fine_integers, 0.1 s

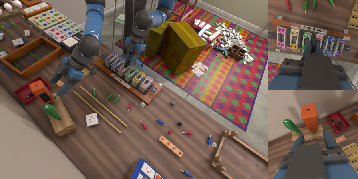R 742 -204 1021, 54 -54 -65, -71 -70 0, 68. L 484 58 978, 30 -16 -94, -49 -87 0, 18. Base. Camera 1002 107 1529, -53 1 -85, -16 98 11
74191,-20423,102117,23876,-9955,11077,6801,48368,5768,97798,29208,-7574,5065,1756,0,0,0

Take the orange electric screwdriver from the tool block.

74167,-20430,102136,23875,-9957,11080,6801,48333,5768,97903,29206,-7574,5080,0,8,-7,-1
